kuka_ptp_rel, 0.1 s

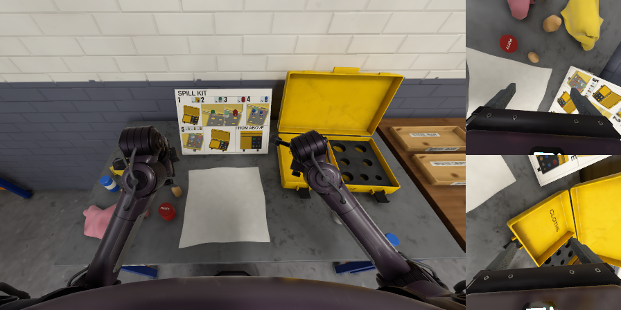R joints 10 30 -25 121 13 -98 -50, 515 -239 197, 49 -28 -83, 77 -32 56, 110. L joints 6 16 -18 127 29 -112 -80, 463 196 213, 34 0 -94, 90 28 33, 110. Torso joints 841. Base. Head 0 52. Camera 130 0 696, 62 0 -78, 0 -100 0

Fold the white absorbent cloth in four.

R: PTP_REL {A1 0.82, A2 -2.62, A3 0.02, A4 -0.89, A5 2.27, A6 -1.76, A7 -3.68}
L: PTP_REL {A1 0.06, A2 0.02, A3 -0.01, A4 0.03, A5 -0.01, A6 -0.08, A7 0.03}
